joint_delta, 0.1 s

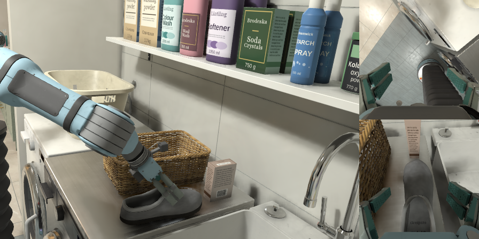R joints -30 72 110 18 -62 -90, 324 -555 78, 40 -51 -76, -77 -63 1, 120. L joints 68 0 46 0 -114 0, 552 212 209, 0 0 -100, 0 -100 0, 120. Torso joints 431. Camera -548 -740 580, 94 18 -30, 21 -97 8

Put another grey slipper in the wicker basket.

R526418465464520432500 L501500498500501500500
